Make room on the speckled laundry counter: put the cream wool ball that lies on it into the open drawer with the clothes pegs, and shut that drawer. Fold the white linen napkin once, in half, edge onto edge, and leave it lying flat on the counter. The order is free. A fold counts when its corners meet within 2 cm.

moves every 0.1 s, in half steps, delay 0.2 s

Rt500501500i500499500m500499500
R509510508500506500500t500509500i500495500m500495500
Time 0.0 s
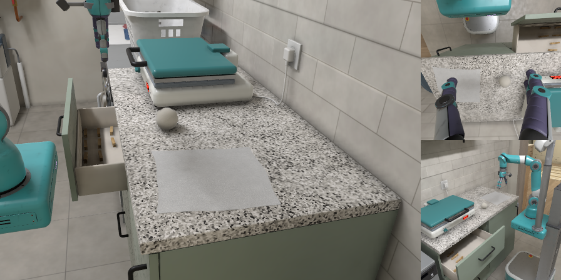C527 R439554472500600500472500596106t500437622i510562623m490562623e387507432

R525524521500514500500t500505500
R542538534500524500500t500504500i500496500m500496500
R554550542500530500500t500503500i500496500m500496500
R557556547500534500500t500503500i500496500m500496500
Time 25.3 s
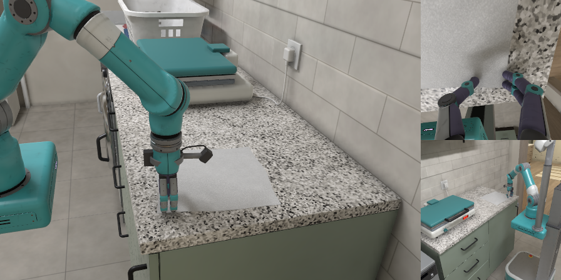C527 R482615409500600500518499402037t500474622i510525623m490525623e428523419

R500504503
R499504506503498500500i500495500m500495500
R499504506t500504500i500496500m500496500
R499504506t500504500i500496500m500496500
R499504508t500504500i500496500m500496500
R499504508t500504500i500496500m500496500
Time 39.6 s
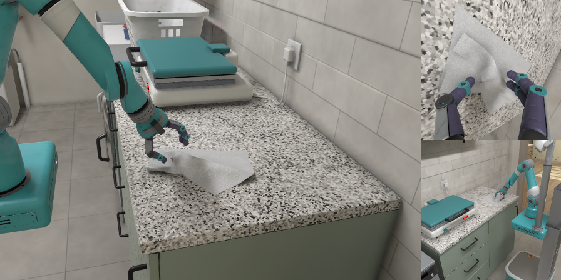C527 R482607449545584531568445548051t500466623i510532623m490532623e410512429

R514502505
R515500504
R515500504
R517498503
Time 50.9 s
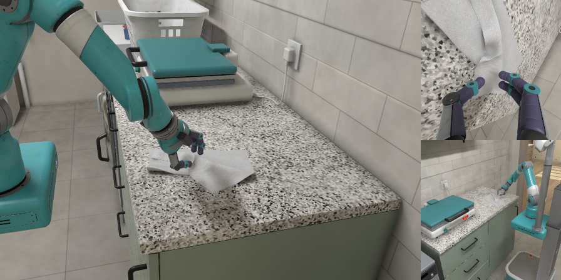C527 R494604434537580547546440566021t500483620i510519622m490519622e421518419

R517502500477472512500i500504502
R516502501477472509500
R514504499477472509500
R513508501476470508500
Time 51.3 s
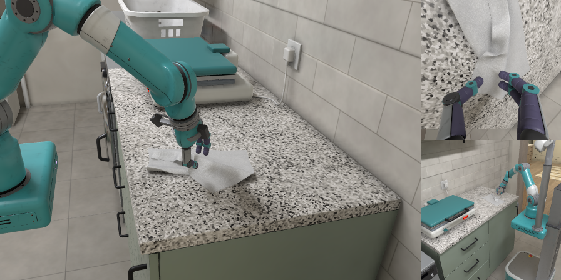C527 R498604434520590539536457583025t500480622i510519623m490519623e427522421

R513512501476470505500
R511512502476470505500
R511512502476472505500
R511514502476472505500
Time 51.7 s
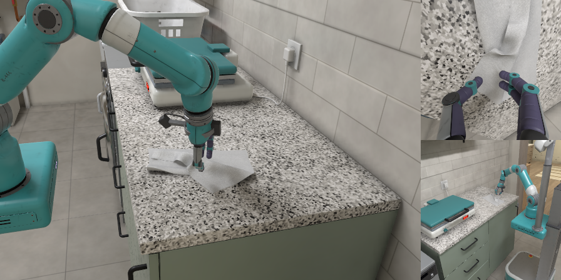C527 R500606434508596525518474595026t500479622i510520623m490520623e434527424

R508516501480474503500
R506518501482478503500
R504520499490486503500
R503522500
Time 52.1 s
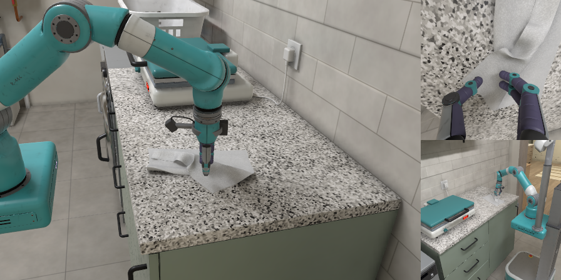C527 R502609434501599510499490599026t500479622i510520623m490520623e438532428

R500520500
R499518498
R501514492
R505508484
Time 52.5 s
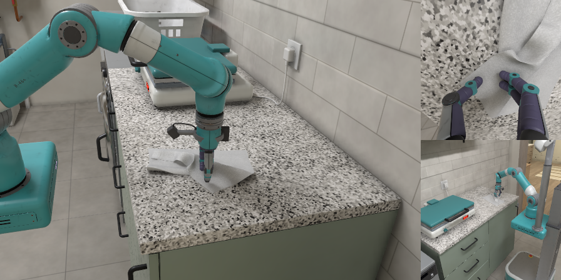C527 R502613434499600507495493600026t500479622i510520623m490520623e440535429

R506504478
R505504476
R507502475t500497501
R507502475
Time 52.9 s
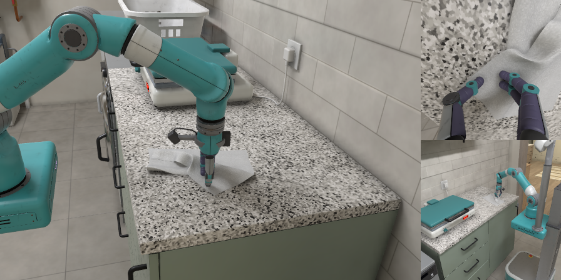C527 R503614431500600507495493600024t500482621i510520623m490520623e441536428

R507502475t500496501
R505502476
R504502485t500495501
hold
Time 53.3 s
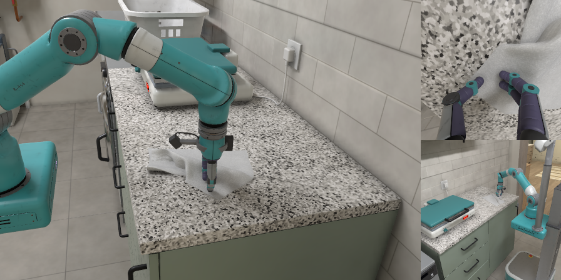C527 R504614426500600507495493600024t500481622i510520623m490520623e442537425

hold
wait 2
Rt500496502
Rt500495502i500501500m500502500
R500492500500498500500t500485501i500510500m500510500
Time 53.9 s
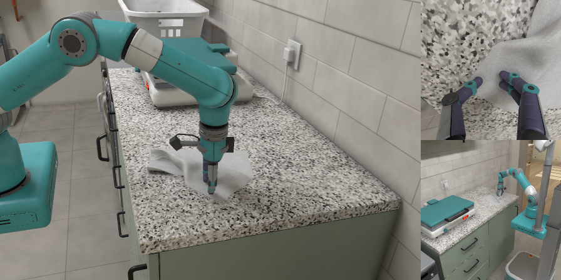C527 R505614424500600507495493600026t500479622i510520623m490520623e442537424

R500474503497496500500t500474499i500518500m500518500
R496460505497494500500t500471498i500525500m500524500
R494460509497492500500t500476499i500527500m500527500
R494472509497492500500t500481500i500524500m500524500
R496484511498492501500t500489501i500516500m500516500
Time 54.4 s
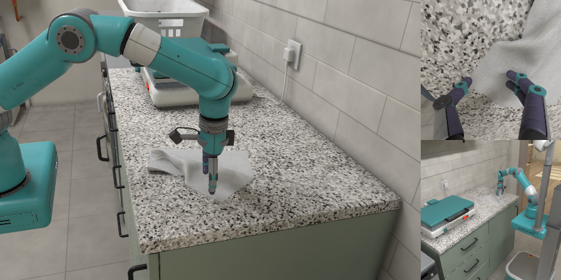C527 R504610425500600506492494600064t500457622i510535624m490535623e441535425

R494492509500492500500t500494500i500511499m500511499
R493496510500492500500t500497499
R493498510500492500500t500498500
R494500512497492500500t500498500m500501500
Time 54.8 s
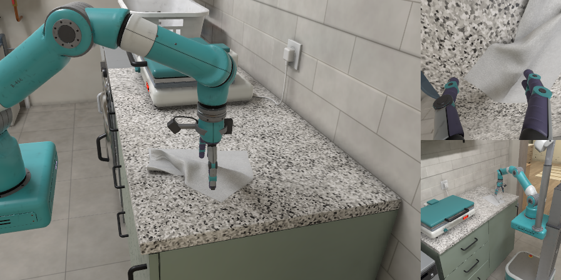C527 R503605427500600504486496599106t500438623i510560624m490560623e439533426

R494500512497492500500
R491498512500492500500
R491498512500492500500
R493500510500492500500
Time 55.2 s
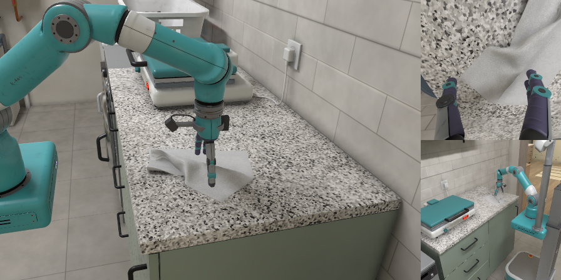C527 R502605429500600503480497598106t500436622i510563623m490563623e438532428

R494500512500492500500
R494500512498492501500
R493498510497492500500
R493498510499492498500
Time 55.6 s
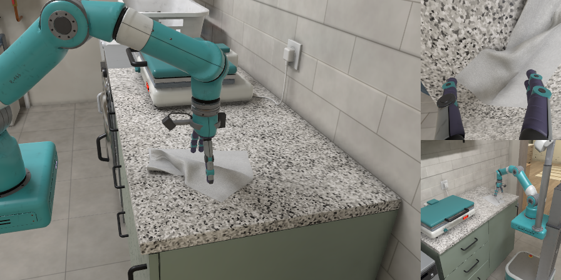C527 R500605432500600503474497597106t500436622i510563623m490563623e437530429

R494498512500492500500
R494500512500492500500
R494502512500492500500
R491500512497492500500
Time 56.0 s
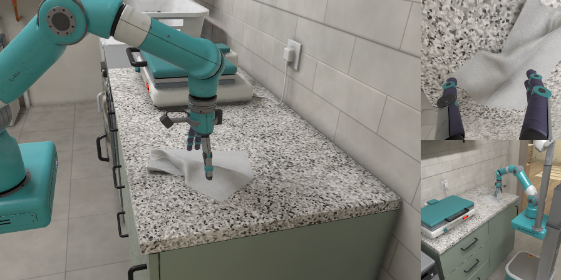C527 R498605434500600502469498595106t500436622i510563623m490563623e436529430

R493502510497492500500
R493504510500492500500
R494512509500494500500
R495522506500496500500
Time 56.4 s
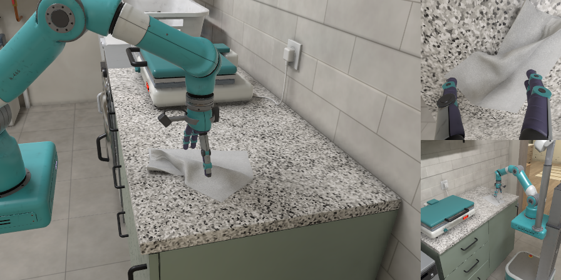C527 R497605437500600501463499593106t500436622i510563623m490563623e434528432

R496528505500496500500
R497530502500498500500
R498526501
R500522500
